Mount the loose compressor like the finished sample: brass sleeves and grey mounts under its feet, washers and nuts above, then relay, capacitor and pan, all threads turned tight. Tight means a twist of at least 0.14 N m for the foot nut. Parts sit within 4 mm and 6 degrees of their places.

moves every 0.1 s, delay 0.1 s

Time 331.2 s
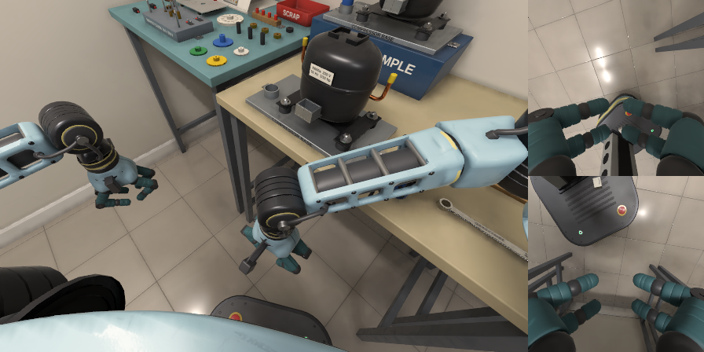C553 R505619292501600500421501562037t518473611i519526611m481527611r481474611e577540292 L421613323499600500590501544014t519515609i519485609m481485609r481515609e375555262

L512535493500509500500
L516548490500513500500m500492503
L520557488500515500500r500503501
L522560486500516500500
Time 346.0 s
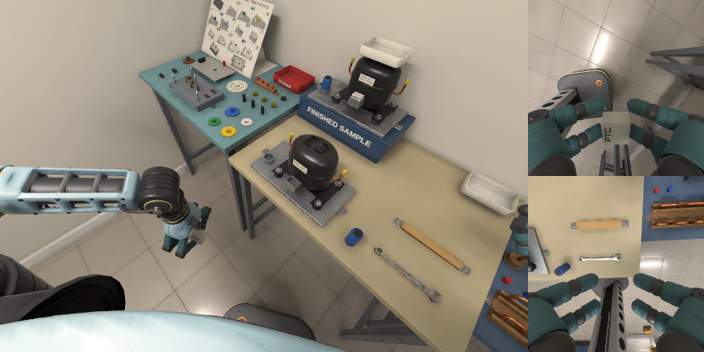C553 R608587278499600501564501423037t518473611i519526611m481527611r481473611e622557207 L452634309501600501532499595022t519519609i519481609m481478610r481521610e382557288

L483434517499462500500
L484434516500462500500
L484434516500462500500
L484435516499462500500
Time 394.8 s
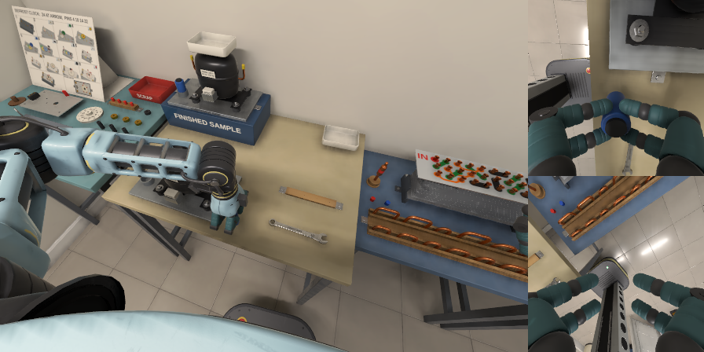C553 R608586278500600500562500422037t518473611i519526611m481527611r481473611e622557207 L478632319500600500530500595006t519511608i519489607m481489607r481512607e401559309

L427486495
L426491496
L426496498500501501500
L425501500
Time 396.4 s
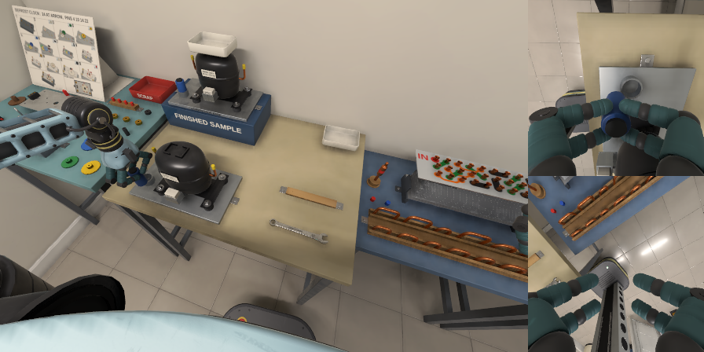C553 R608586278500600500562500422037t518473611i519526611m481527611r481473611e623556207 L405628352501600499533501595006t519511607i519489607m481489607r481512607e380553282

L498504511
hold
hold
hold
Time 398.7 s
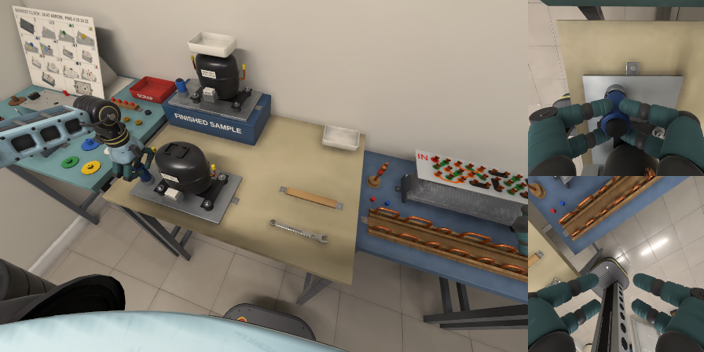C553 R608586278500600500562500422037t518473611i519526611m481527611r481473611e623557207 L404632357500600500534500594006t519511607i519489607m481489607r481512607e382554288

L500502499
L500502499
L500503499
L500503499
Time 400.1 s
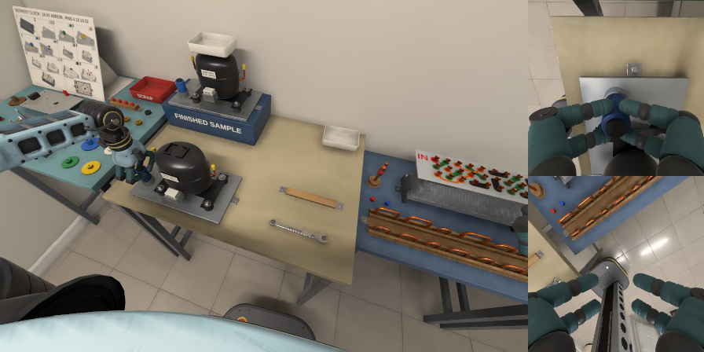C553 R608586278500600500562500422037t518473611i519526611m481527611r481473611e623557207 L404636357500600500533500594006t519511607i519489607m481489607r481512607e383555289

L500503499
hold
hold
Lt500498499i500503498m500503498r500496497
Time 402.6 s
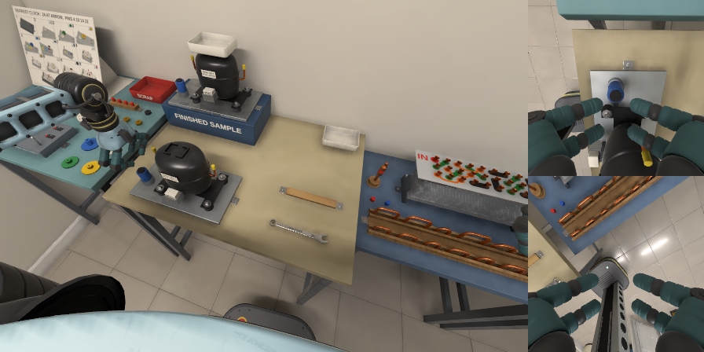C553 R608586278500600500562500422037t518473611i519526611m481527611r481473611e623557207 L405618358500600500533500594028t519522609i519478609m481478609r481522608e381552285

L500483499
hold
hold
hold
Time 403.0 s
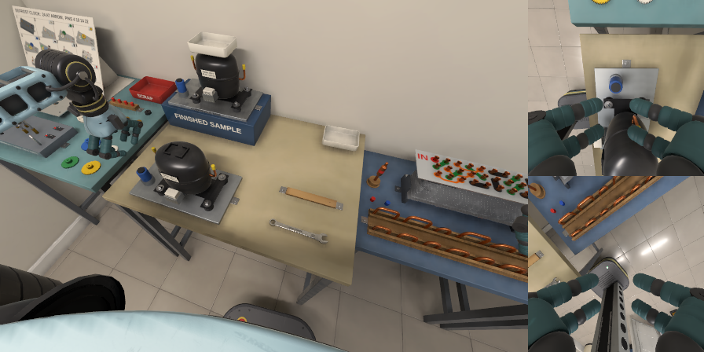C553 R608586278500600500562500422037t518473611i519526611m481527611r481473611e623556207 L405607358500600500533500594028t519522609i519478609m481478609r481522608e381551285

L500500499
B500501504
B499504517
B498509535
B496513550
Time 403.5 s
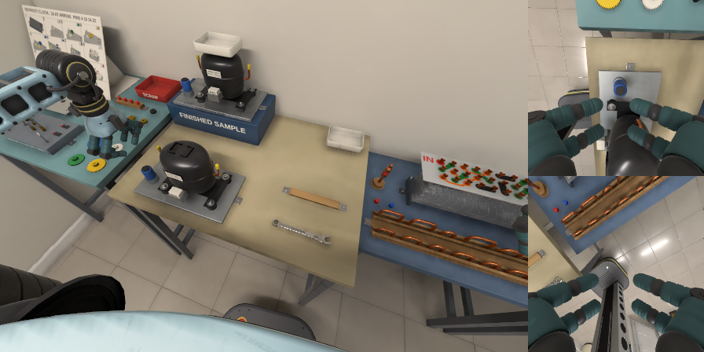C553 R608587278500600500562500422037t518473611i519526611m481527611r481473611e622557207 L404607358500600500533500594028t519522609i519478609m481478609r481522608e380551285

B495515559
B495516563
B496515559
L501499499 B497512549
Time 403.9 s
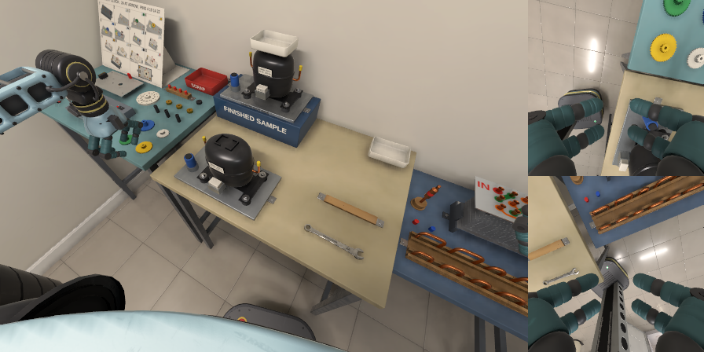C553 R608586278500600500562500422037t518473611i519526611m481527611r481473611e624557204 L405608357500600500533500594028t519522609i519478609m481478609r481522608e383551287

B498508535
B499504518
B503501511
B512499521
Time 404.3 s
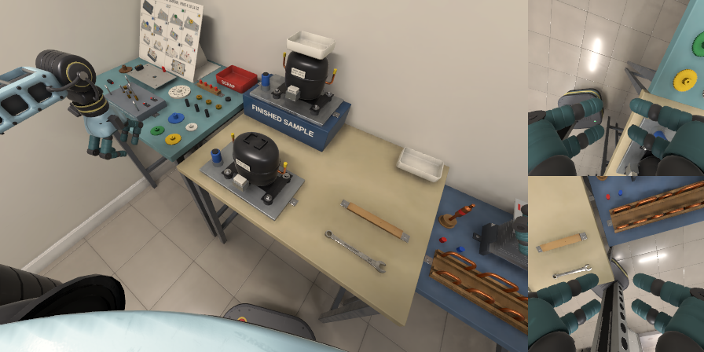C553 R608586278500600500562500421037t518473611i519526611m481527611r481473611e623556207 L405608358500600500534500594028t519522609i519478609m481478609r481522608e381551285

B521498539
B528498554
B532499562
B533499563
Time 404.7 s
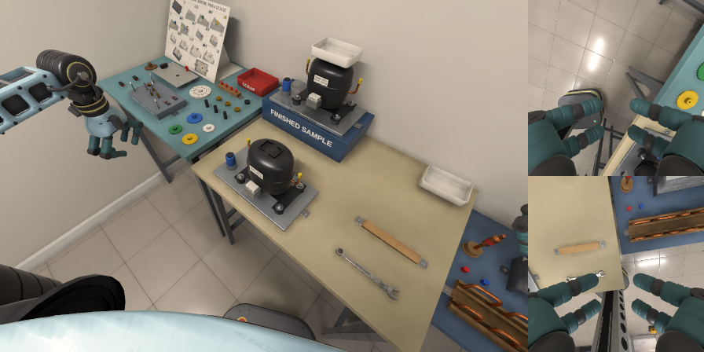C552 R608586278500600500562500422037t518473611i519526611m481527611r481473611e622557208 L404607358500600500533500594028t519522609i519478609m481478609r481522608e380551286

B530499558
B524499546
B515500530
B506500512
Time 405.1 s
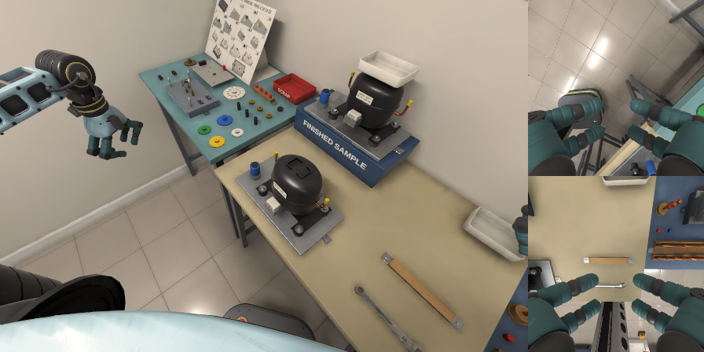C553 R608586277500600500562500422037t518473611i519526611m481527611r481473611e622556204 L404608357500600500533500594028t519522609i519478609m481478609r481522608e381551284

hold
hold
hold
hold
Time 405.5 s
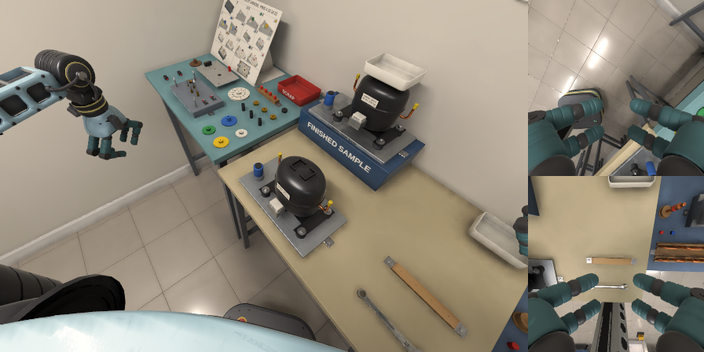C553 R608586278500600500562500421037t518473611i519526611m481527611r481473611e623557207 L404607358500600500533500594028t519522609i519478609m481478609r481522608e381551285

hold
hold
hold
hold
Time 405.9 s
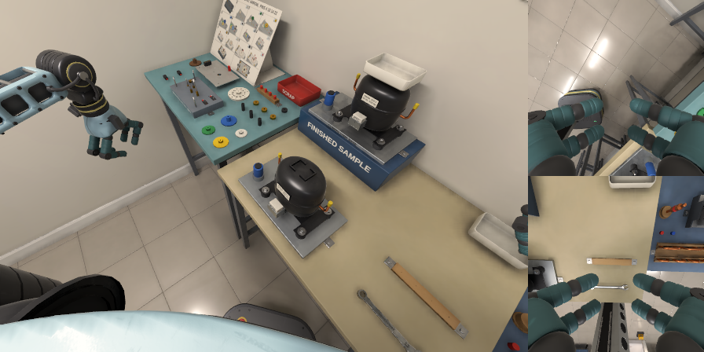C553 R608586278500600500562500422037t518473611i519526611m481527611r481473611e623556207 L404608357500600500533500594028t519522609i519478609m481478609r481522608e381551285

hold
hold
R507505503500506500500t500492506i500509507m500509507r500491507
R516511507500513500500t500484516i500522520m500521520r500478520
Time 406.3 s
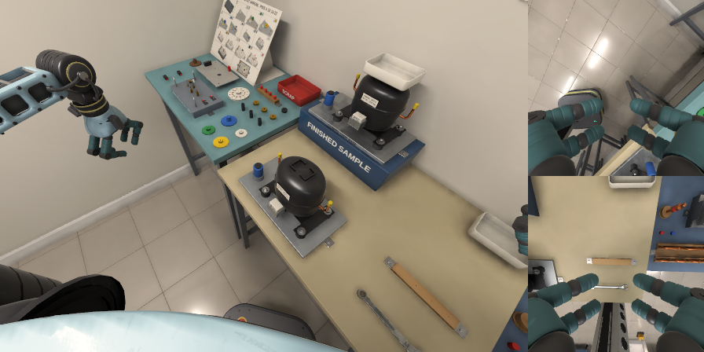C553 R608586278500600500562500421038t519473612i519527611m481527612r481473611e623556207 L404608358500600500533500594028t519522609i519478609m481478609r481522608e381551285

R529521513500523500500t500469518i500532519m500532518r500468518
R540529518500532500500t500473512i500523512m500523512r500477512
R548535522500538499500i500516503m500516503r500484503
R552537524500542499500
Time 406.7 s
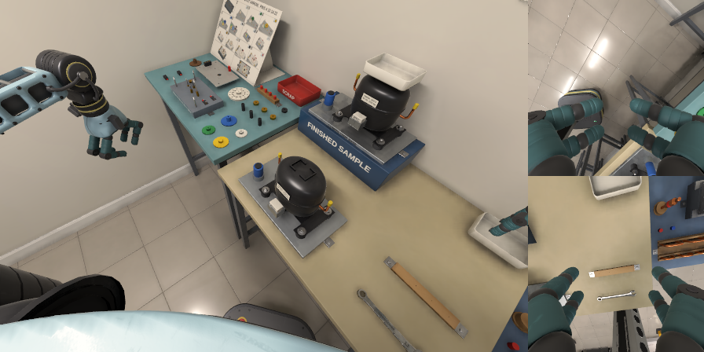C553 R617593282499600500540500408099t519441631i519556631m481557631r481443631e623556208 L405608358500600500533500594028t519522609i519478609m481478609r481522608e381551285

R553538524501543499500
R554538524501544498500
R554539524501544498500
R554539525501544498500
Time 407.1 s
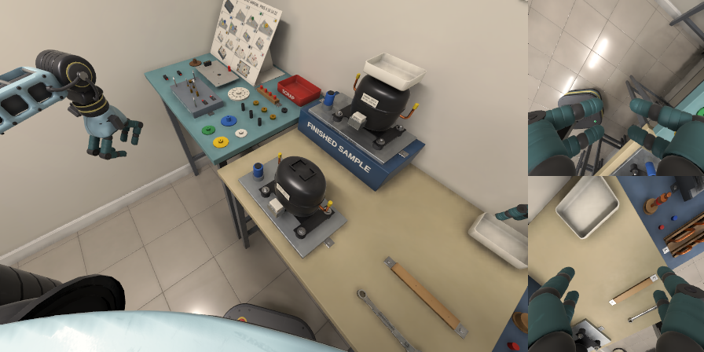C553 R634605290499600499494499400108t519438631i519562631m481562631r481438631e625553213 L404608358500600500533500594028t519522609i519478609m481478609r481522608e381551285

R554539525501544498500
R555538525501544498500
R554537525501544498500
R551536524501542498500
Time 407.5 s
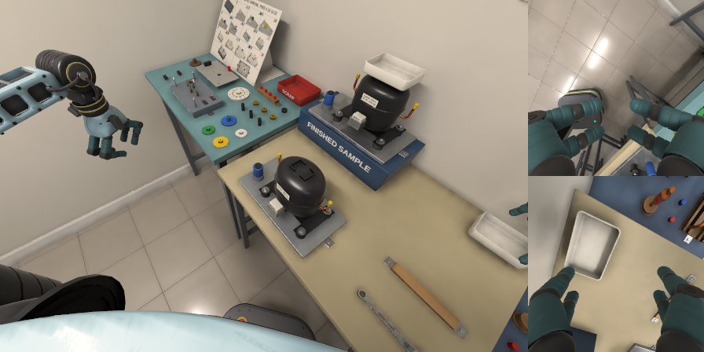C553 R648616297499600499454499411108t519438631i519562631m481562631r481438631e626549225 L404608357500600500533500594028t519522609i519478609m481478609r481522608e381551285

R539534519501532498500
R526530513501521498500
R513520507
hold
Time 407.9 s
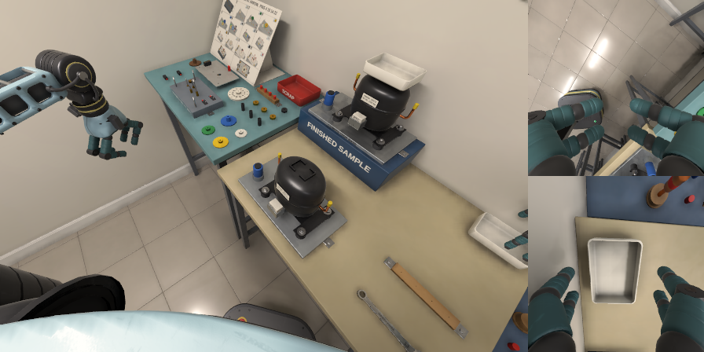C553 R662628303499600499424499434108t519438631i519562631m481562631r481438631e624550241 L404608357500600500533500594028t519522609i519478609m481478609r481522608e380551284

R502504500501502499500
hold
R500500499
hold
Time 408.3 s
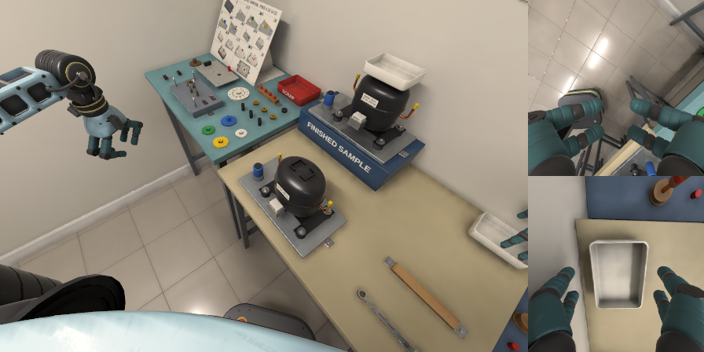C553 R664631304500600500422500438108t519438631i519562631m481562631r481438631e624551243 L404608357500600500533500594028t519522609i519478609m481478609r481522608e380551284

R498500500
R495504501
R492511503500499500500
R492520503
R495527502
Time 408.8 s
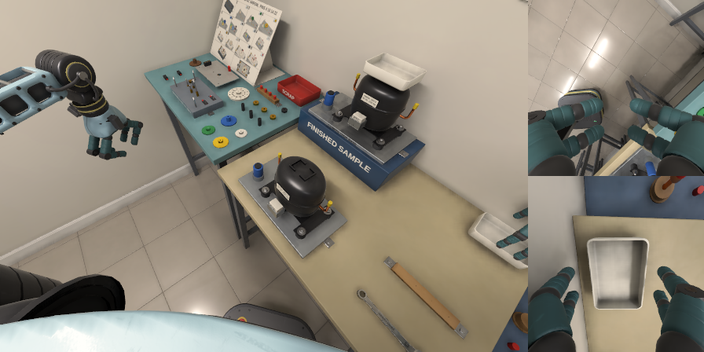C553 R663632305500600500422500438108t519438631i519562631m481562631r481438631e624552243 L404608357500600500533500594028t519522609i519478609m481478609r481522608e380551284

R497526500
R499521499
R499513499
hold
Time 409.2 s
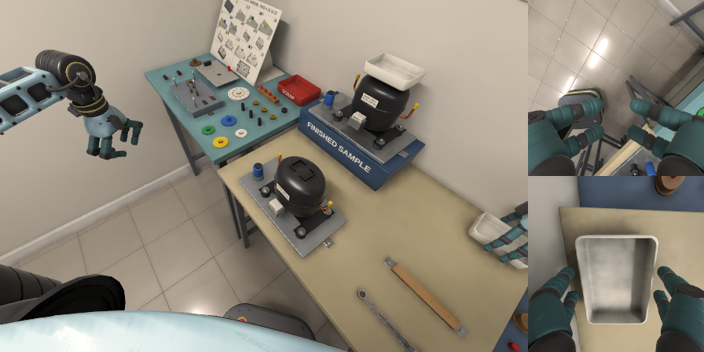C553 R661640305500600500422500437108t519438631i519562631m481562631r481438631e623555246 L404608357500600500533500594028t519522609i519478609m481478609r481522608e380551284

hold
hold
hold
Rt500512500i500487500m500488500r500512500
hold
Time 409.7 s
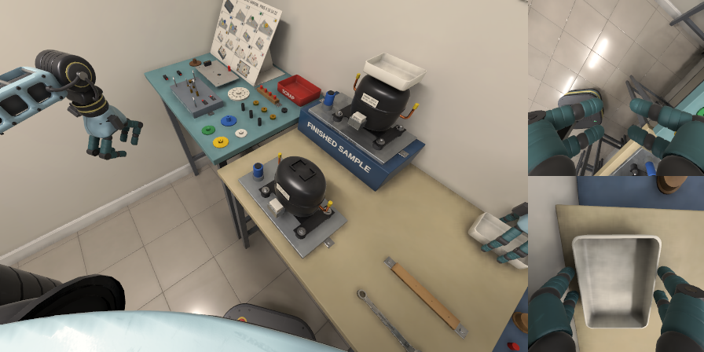C553 R661642305500600500422500437107t519439631i519562631m481561631r481438631e623555247 L404608357500600500533500594028t519522609i519478609m481478609r481522608e380551284

Rt500511500i500489500m500489500r500512500
Rt500501500i500495501m500496501r500504501
Rt500505501i500490502m500490502r500509502
Rt500510501i500482501m500483501r500516501
Ri500483501r500517501
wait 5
R500494499
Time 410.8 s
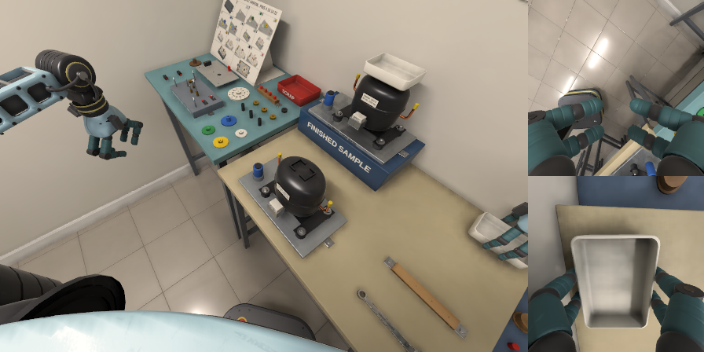C553 R661642305500600500422500437085t519449631i519550632m481550632r481449632e623555247 L404608357500600500533500594028t519522609i519478609m481478609r481522608e380551284

R500484499
R500467499e504485492
R499450499
R499436499
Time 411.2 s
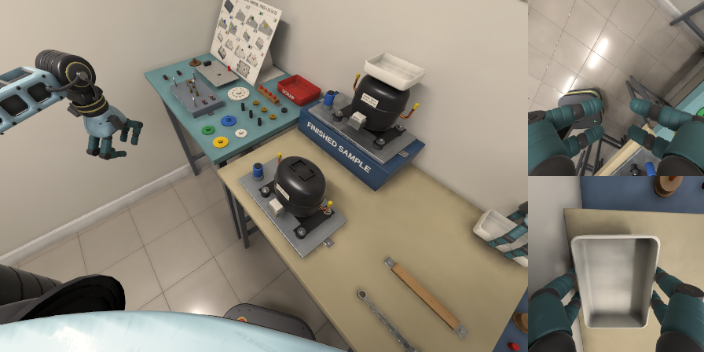C553 R661636305500600500422500437085t519449632i519550632m481550632r481449632e623553245 L404608357500600500533500594028t519522609i519478609m481478609r481522608e380551284

R499429498
R499426498
R499425498
R493427500
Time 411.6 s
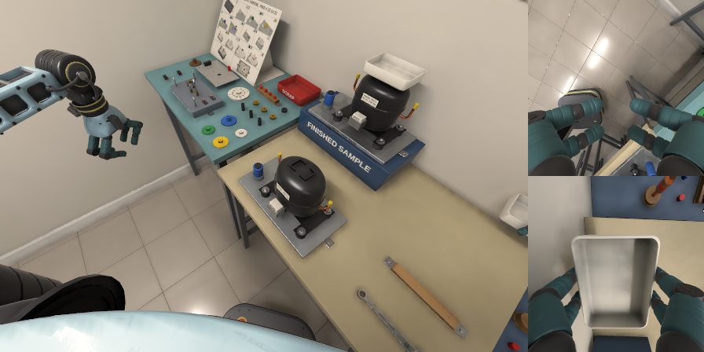C553 R661614305500600501422501437085t519449631i519550632m481550632r481449632e625547239 L404608357500600500533500594028t519522609i519478609m481478609r481522608e380551284

R482432502
R465445506
R448464509e500490495
R436480512499501500500e499492495
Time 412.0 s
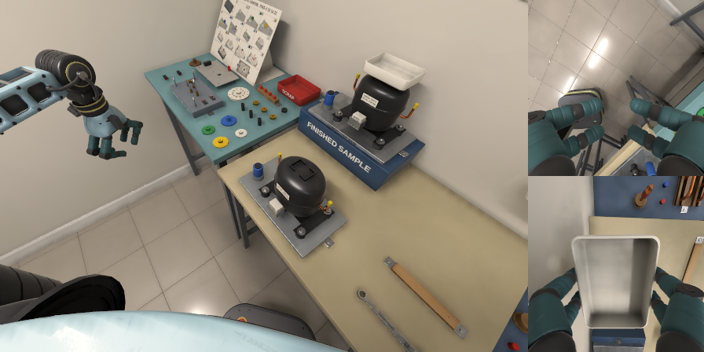C553 R655594307500600501422501437085t519449631i519550632m481550632r481449632e625543236 L404608357500600500533500594028t519522609i519478609m481478609r481522608e380551285

R429492513
R426497514
R425499514500501501500
R425500514
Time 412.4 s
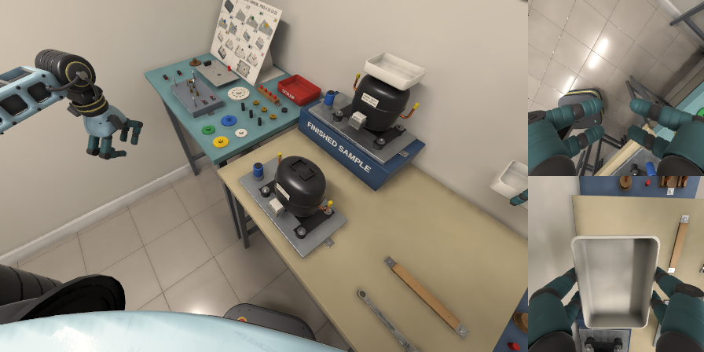C553 R637590311501600500422501438085t519449631i519550632m481550632r481449632e625540235 L404607357500600500533500594028t519522609i519478609m481478609r481522608e381551285

R425500513500501502500
R425500513e493488525
R425500514e491486528
R425500514500501501500e488485533
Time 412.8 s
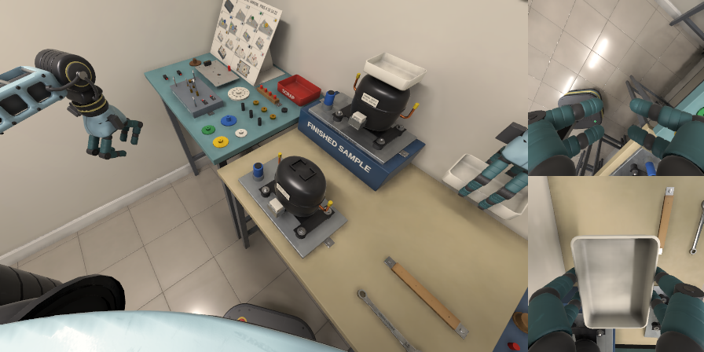C553 R610590317501600500421501439085t519449631i519550632m481550632r481449632e624538240 L404607357500600500533500594028t519522609i519478609m481478609r481522608e381551284

R425500514e485485537
R425500514500501501500e482485539
R424501514
R425501513
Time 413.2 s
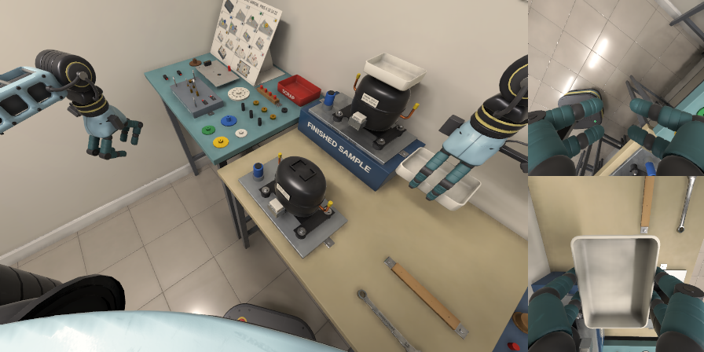C553 R587590322501600500420501440085t519449632i519550632m481550632r481449632e620534250 L404608357500600500533500594028t519522609i519478609m481478609r481522608e381551284

R425501513500501501500
R425500513
R425501514
R424500514e457490544
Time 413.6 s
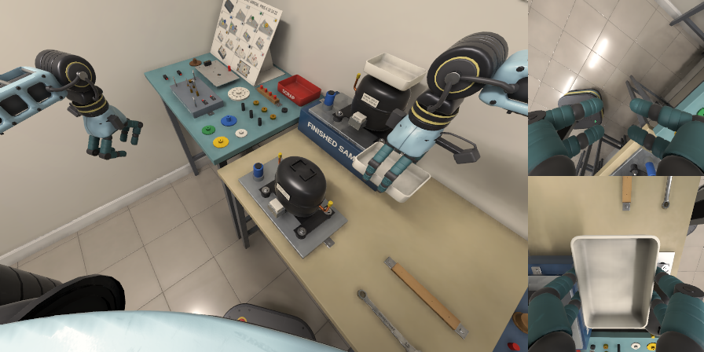C553 R567590326501600500420501440085t519449631i519550632m481550632r481449632e611529264 L404608357500600500533500594028t519522609i519478609m481478609r481522608e381551284

R425501514500501502500e453492542
R425500514
R426500513501501501500
R435503511
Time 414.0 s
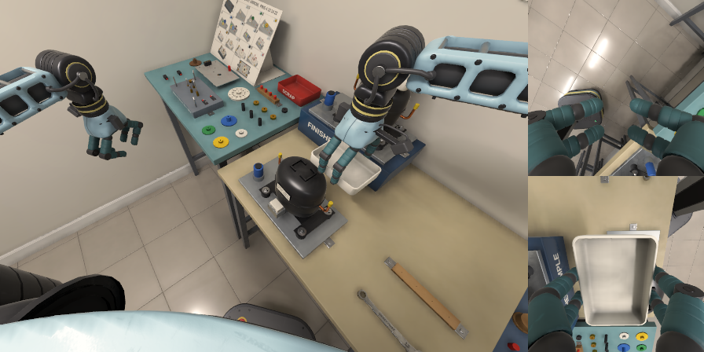C553 R541590332501600499419500441085t519449631i519550632m481550632r481449632e598527277 L405608357500600500533500594028t519522609i519478609m481478609r481522608e381551284

R450509508
R467512504
hold
hold
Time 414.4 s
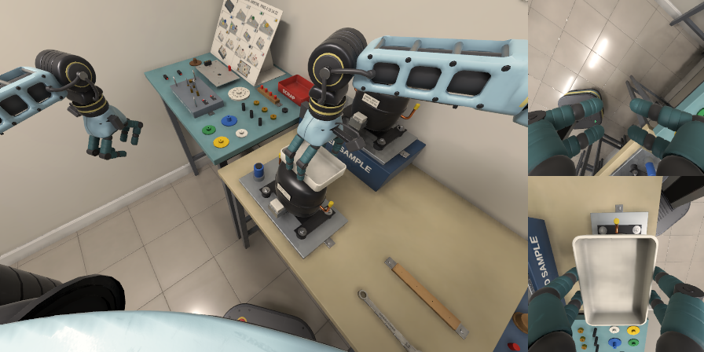C553 R527592334501600500419501441085t519449631i519550632m481550632r481449632e585527286 L405608357500600500533500594028t519522609i519478609m481478609r481522608e381551284

R498501499
hold
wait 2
R500500498501501502500
R500501498503501503500
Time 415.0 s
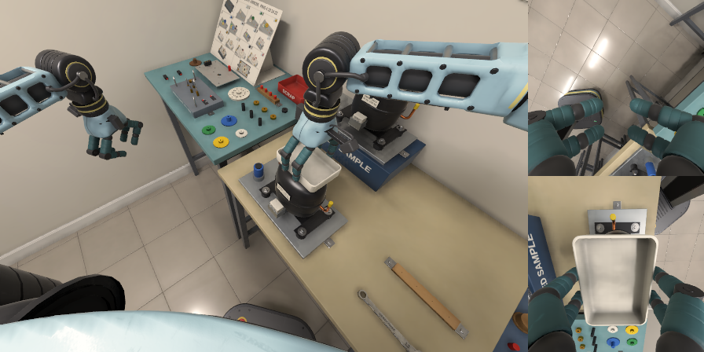C553 R525594335500600500419500441085t519449631i519550632m481550632r481449632e583528287 L405608357500600500533500594028t519522609i519478609m481478609r481522608e381551284

R500501497505501502500
R500501497506500501500
R500500498505500500500
R500501498
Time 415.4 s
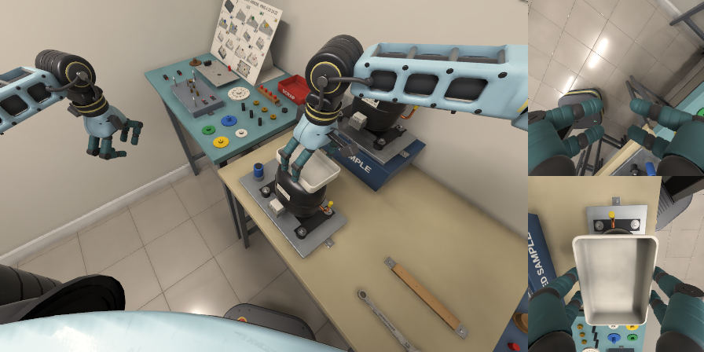C553 R524594335498600504418501442085t519449631i519550632m481550632r481449632e585527286 L405608357500600500533500594028t519522609i519478609m481478609r481522608e381551284

hold
hold
hold
R501502499
R501503499
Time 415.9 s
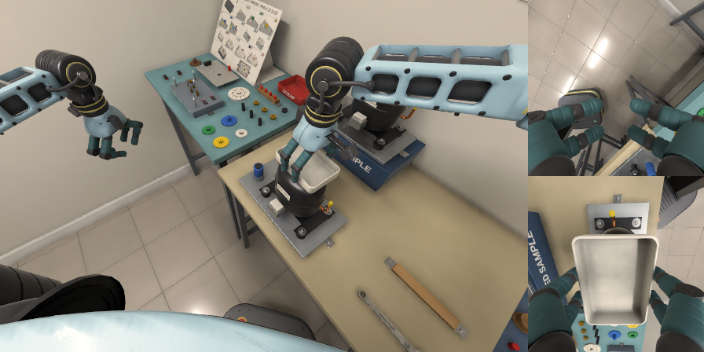C553 R524594335499600507418503442085t519449631i519550632m481550632r481449632e586527285 L405608357500600500533500594028t519522609i519478609m481478609r481522608e381551284

R501504499
R501505498
R501505497
R501505496
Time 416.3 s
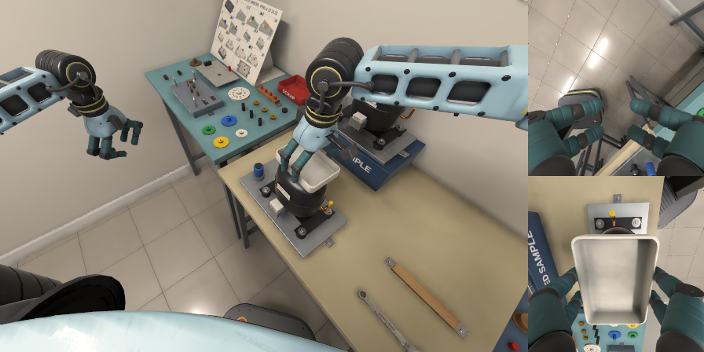C553 R524594335499600507418503442085t519449631i519550632m481550632r481449632e586527286 L405608357500600500533500594028t519522609i519478609m481478609r481522608e381551284

R501505495
hold
R501505496499500500500
R501506498496500501500
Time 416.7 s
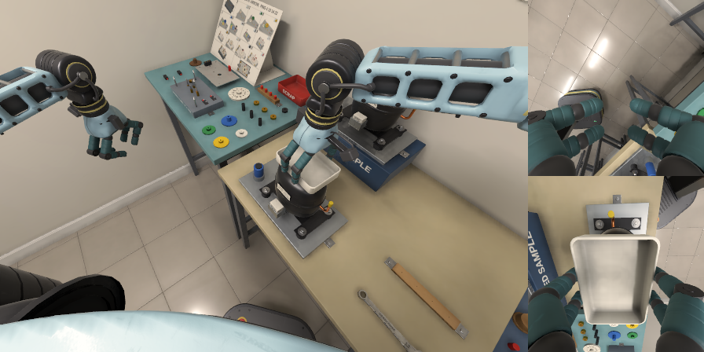C553 R524594334498600507418503442085t518449631i519550632m481550632r481449632e586527285 L405608357500600500533500594028t519522609i519478609m481478609r481522608e381551284

R502507500494500502500
R502507501493500503500
R502507500494500502500
hold
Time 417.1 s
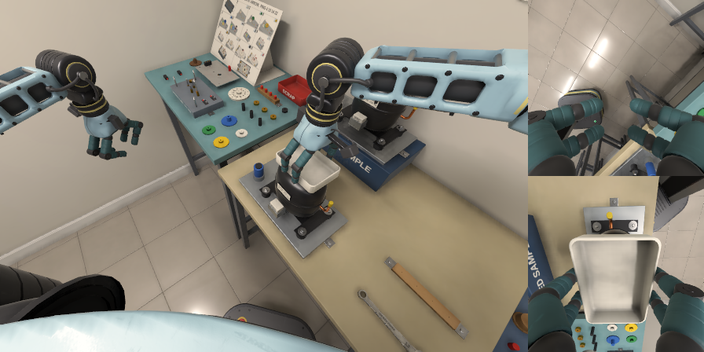C553 R524595334497600501418498442085t519449631i519550631m481550632r481449632e586529286 L405608357500600500533500594028t519522609i519478609m481478609r481522608e381551284

hold
hold
hold
R502502499
R502499499499500501500
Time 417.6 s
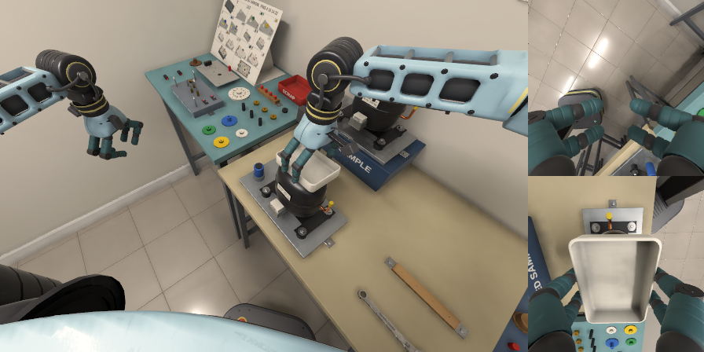C553 R524595335496600498418496442085t518449631i519550631m481550632r481449632e585529287 L405608357500600500533500594028t519522609i519478609m481478609r481522608e381551284

R502497499
R502496499
R501496499
hold
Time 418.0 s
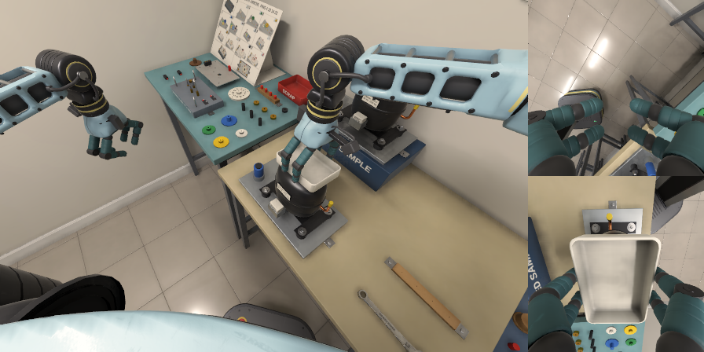C553 R525595334496600497419495442085t519449631i519550632m481550632r481449632e585529287 L405608357500600500533500594028t519522609i519478609m481478609r481522608e381551284

hold
hold
R501499499
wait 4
R502499499
hold
hold
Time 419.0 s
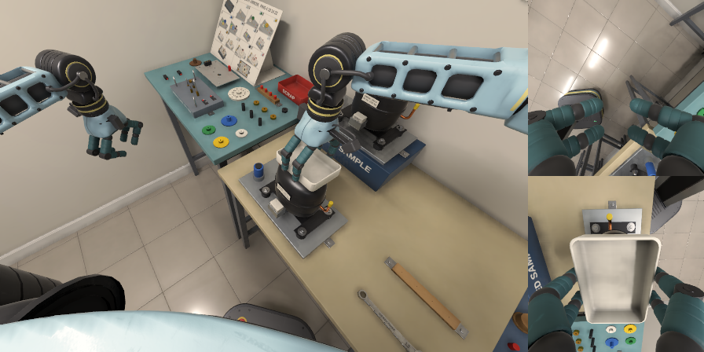C553 R525594335496600497418495442085t519449631i519550632m481550632r481449632e585529286 L405608357500600500533500594028t519522609i519478609m481478609r481522608e381551284

R504499499498500502500
R505499499495500504500
R505499500493500505500
R504500500492500505500
hold
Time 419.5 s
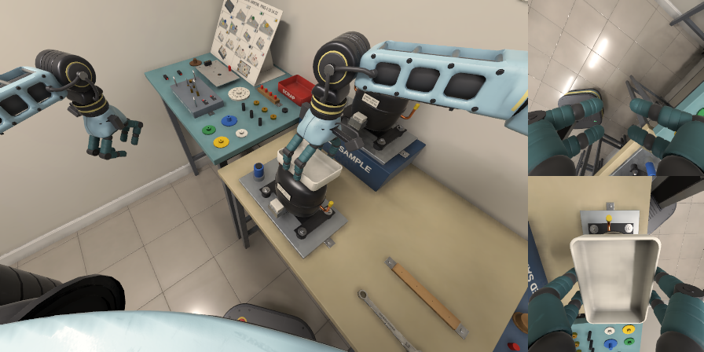C553 R525594335493600494419491442085t519449631i519550632m481550631r481449632e586531287 L405608357500600500533500594028t519522609i519478609m481478609r481522608e381551284

hold
hold
hold
R501501499
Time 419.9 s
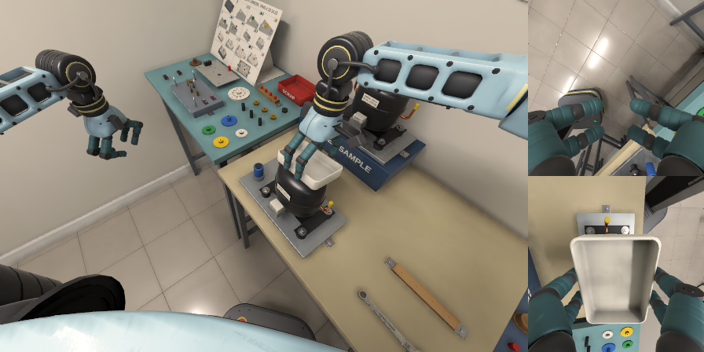C553 R525594335489599488419484443085t519449631i519550632m481550631r481449632e586532287 L405608357500600500533500594028t519522609i519478609m481478609r481522608e381551284

R501502499
R501503499
R501502500
R502502501
R502501502
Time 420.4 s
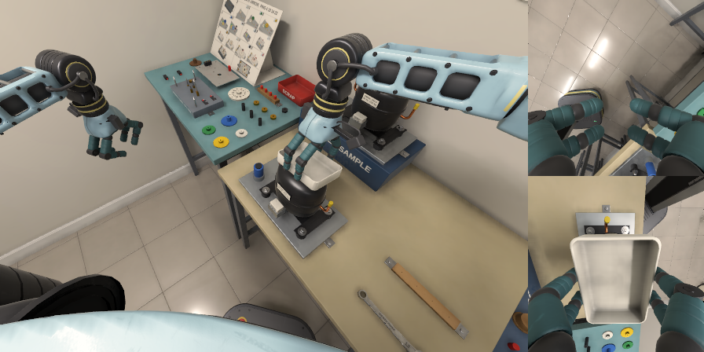C553 R525595335489599488419484443085t519449631i519550632m481550631r481449632e586533287 L405608357500600500533500594028t519522609i519478609m481478609r481522608e381551284

R502501503
R502502503
R502503501502500499500t500510501m500483501r500514501
R502503500505500498500
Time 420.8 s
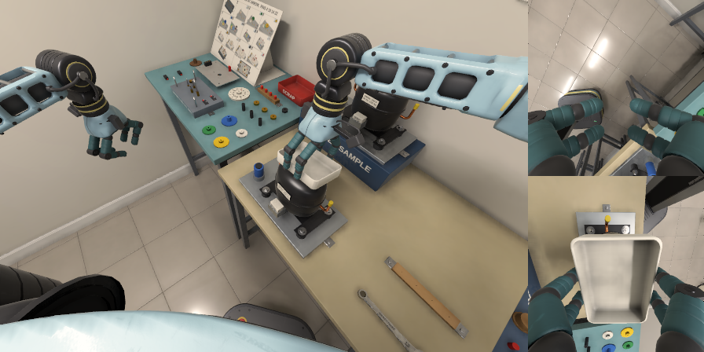C553 R526595336489599488419484443085t519450632i519551631m481551631r481450632e585533288 L405608357500600500533500594028t519522609i519478609m481478609r481522608e381551285

R501504498507500497500
R501505496508501497500
hold
hold
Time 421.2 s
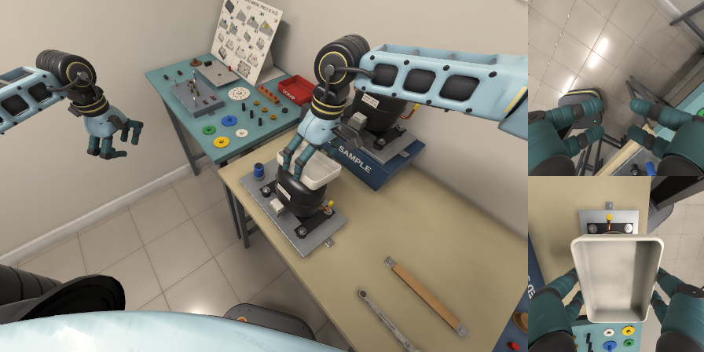C553 R525595336492599493419490442085t519451632i519552631m481552631r481451632e586532287 L405608358500600500533500594028t519522609i519478609m481478609r481522608e381551285

hold
R502504499501500501500
hold
hold
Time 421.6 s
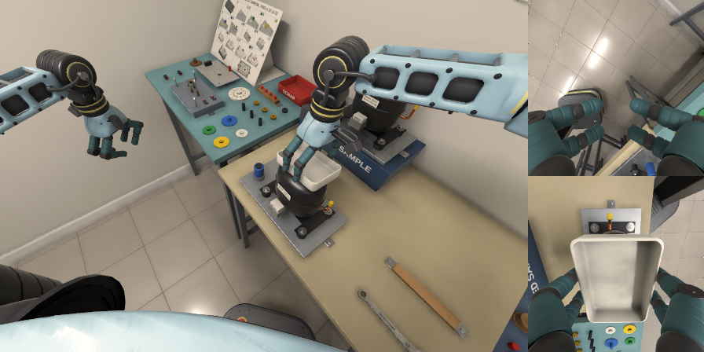C553 R525595335493600496419492442085t519451632i519552631m481552631r481451632e586531287 L405608357500600500533500594028t519522609i519478609m481478609r481522608e382551285

R502502498501500500500
R502499498
R502497498
R502495498
